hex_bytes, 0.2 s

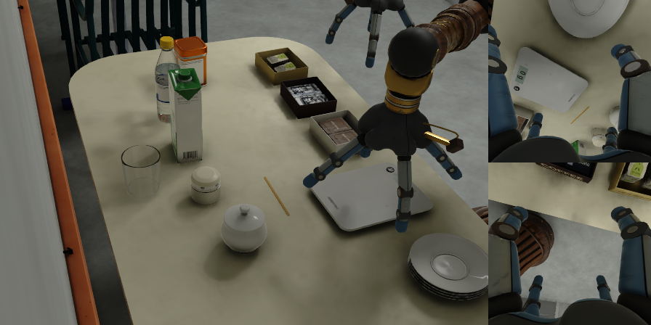R 361 723 1516, -1 100 -1, 18 1 98, 195, tips 0 -110 179, 109 0 179, 0 109 179, -109 0 179. L 288 736 925, -2 100 1, 14 1 -99, 195, tips 0 109 179, 146 0 158, 0 -110 179, -146 0 158. Camera 847, 2 60 80, 100 -3 0

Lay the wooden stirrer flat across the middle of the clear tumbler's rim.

80080080080080080000080080080080080080080080080080080080074D7B581E7D778A8F513D80078A801800800800800876801800800800
